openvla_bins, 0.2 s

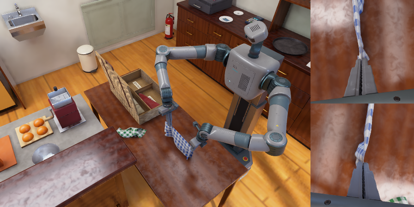R 104 149 1627, 12 83 54, -83 39 -41, 2. L 244 294 1480, -16 55 82, 81 -40 43, 2. Base. Camera 1403, -1 -70 -71

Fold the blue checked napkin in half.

135 130 139 126 126 130 2 136 129 140 126 125 130 3 128 128 128
